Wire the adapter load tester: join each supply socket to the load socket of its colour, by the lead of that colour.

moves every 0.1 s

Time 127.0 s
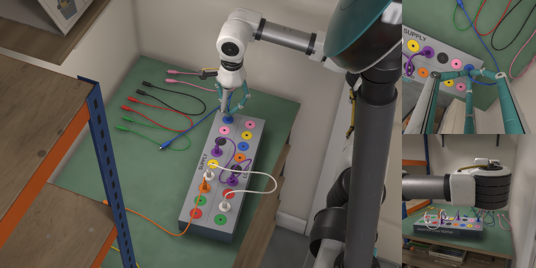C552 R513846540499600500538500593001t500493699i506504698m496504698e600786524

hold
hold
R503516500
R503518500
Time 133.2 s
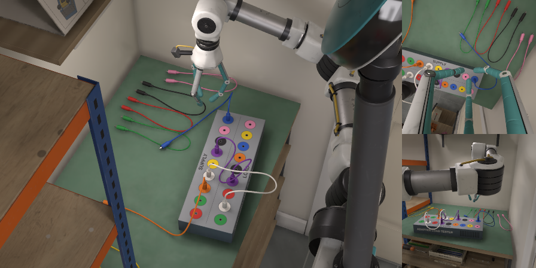C552 R492826534495600494553508585026t500480699i517510700m483509699e582780526

R448538487493520507500
R457551489492520506500
R463557491492518505500
R468556492493515505500
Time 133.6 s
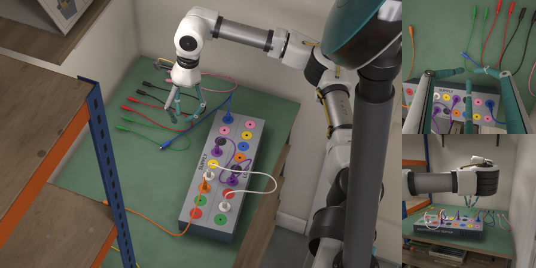C552 R476844530487598487570519569026t500480699i517510700m483509699e574784526

R472550493496511504500
R479539493
R484528494499502501500
R491515496
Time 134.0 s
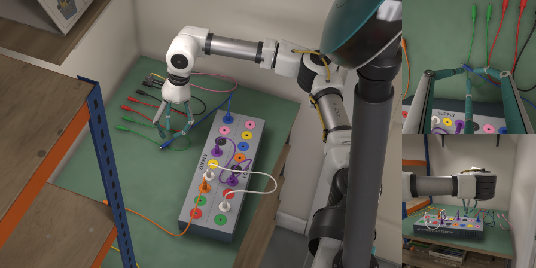C552 R468857529483597485574522563026t500480699i517510700m483509699e569789526

hold
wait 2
R501499499
hold
hold
